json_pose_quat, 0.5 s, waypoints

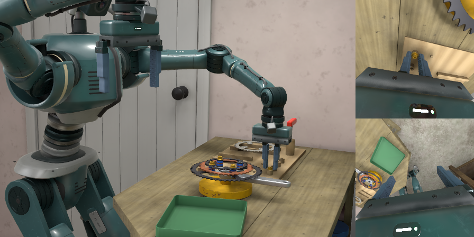R 436 -400 1206, 0 1 -100, -39 -92 0, 110. L 559 226 893, 0 0 -100, -100 0 0, 19. Base. Camera 945 -1261 1339, -42 89 -20, 90 43 1
{"right": {"position": [0.436, -0.400, 1.206], "rotation": [0.003, -0.980, 0.197, 0.003], "gripper": 0.110}, "left": {"position": [0.559, 0.226, 0.893], "rotation": [0.000, 0.707, -0.707, 0.001], "gripper": 0.019}, "base": [0.000, 0.000, 0.000]}

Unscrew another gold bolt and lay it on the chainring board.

{"left": {"position": [0.558, 0.224, 0.929], "rotation": [0.000, 0.701, -0.713, -0.001]}}
